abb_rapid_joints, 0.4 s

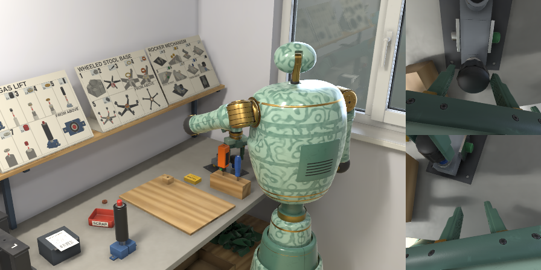R joints 1 8 -28 124 46 -104 20, 364 -63 94, 35 36 -86, 71 -71 0, 40. L joints 69 24 -90 96 95 -98 -72, 427 75 94, 0 0 -100, 8 -100 0, 66. Torso joints 368. Base. Camera -1556 1062 1164, 85 -35 -39, -38 -93 0
T_ROB_R: MoveAbsJ [0.7,8.4,-27.5,123.8,45.7,-103.9,19.8], vmax, fine, tool0;
T_ROB_R: g_MoveTo 40.4;
T_ROB_L: MoveAbsJ [69.3,23.6,-90.3,95.5,94.6,-98.0,-72.0], vmax, fine, tool0;
T_ROB_L: g_MoveTo 66.3;
Set_torso [367.8];
Set_base [0.0,0.0,0.0];

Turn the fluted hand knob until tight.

T_ROB_L: MoveAbsJ [70.5,23.7,-91.8,95.4,95.2,-96.4,-22.6], vmax, fine, tool0;
Set_base [0.1,-0.1,0.0];
